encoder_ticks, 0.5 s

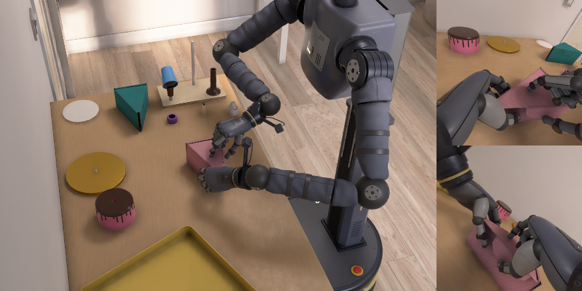R joints 51 14 -99 113 -18 -88 90, 453 80 927, 49 12 -86, 84 20 50, 31, tips 15 15 124, 15 79 125, 6 43 71, -10 40 63, -21 40 57. L joints 11 43 -30 105 74 -38 26, 486 122 900, -11 -75 -65, -99 14 0, 36, tips 14 -19 124, 20 -73 126, 5 -69 126, -13 -61 121, -28 -65 109. Torso joints 766. Base. Camera 840 1375 2167, -21 -72 -66, -96 28 0
2634,2205,926,3328,1838,1043,3072,31,15,15,124,15,79,125,6,43,71,-10,40,63,-21,40,57,2172,2541,1705,3238,2886,1618,2341,36,14,-19,124,20,-73,126,5,-69,126,-13,-61,121,-28,-65,109,766,0,0,2048

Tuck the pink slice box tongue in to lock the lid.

2635,2191,957,3333,1915,1036,3039,47,15,6,124,15,91,125,7,43,74,-10,40,66,-22,40,59,2173,2541,1703,3237,2892,1616,2334,22,13,-37,121,21,-57,122,5,-62,123,-12,-59,120,-27,-65,109,765,0,0,2048
